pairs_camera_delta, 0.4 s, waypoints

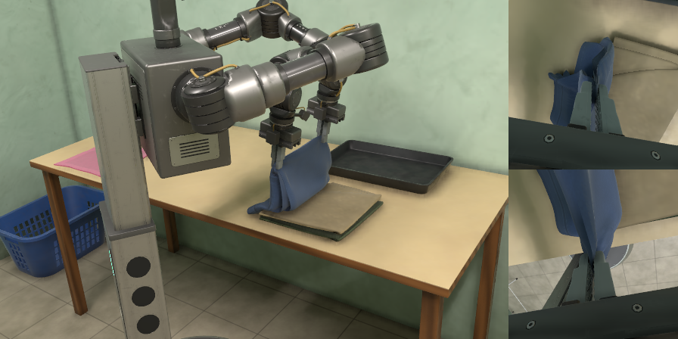R 65 -17 1567, -7 87 49, 78 35 -52, 5. L 213 -100 1734, -7 87 49, 78 36 -52, 7. Base. Camera 797, -6 -92 -39

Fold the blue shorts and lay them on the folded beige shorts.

R: position x=-9 y=-8 z=+21 rotation rx=-0.4 ry=-4.0 rz=-1.5 grip=-5 | L: position x=-24 y=-12 z=+32 rotation rx=+0.0 ry=-0.4 rz=+0.1 grip=-7 | base forward=+1 left=+0 turn_left=-4.2
